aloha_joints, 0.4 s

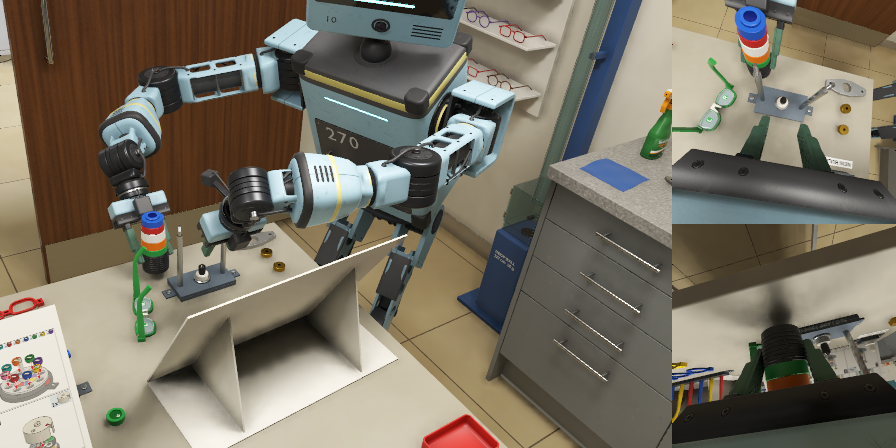R joints 100 44 -83 81 -69 50 -45, 622 -169 53, 23 66 -71, -93 36 3, 52. L joints 119 7 -95 48 127 -80 106, 606 -11 140, -20 -49 -85, -93 36 1, 40. Torso joints 423. Base. Camera 1400 677 888, -74 -41 -54, -55 83 12
[2.076, 0.129, -1.662, 0.831, 2.212, -1.397, 1.848, 0.36, 1.746, 0.776, -1.451, 1.411, -1.196, 0.875, -0.785, 0.47, 0.423, 0.000, 0.000, 0.000]

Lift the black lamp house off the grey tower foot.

[2.039, 0.101, -1.708, 0.862, 2.214, -1.308, 1.862, 0.36, 1.750, 0.656, -1.391, 1.107, -1.120, 0.985, -0.968, 0.32, 0.421, 0.000, 0.000, 0.000]
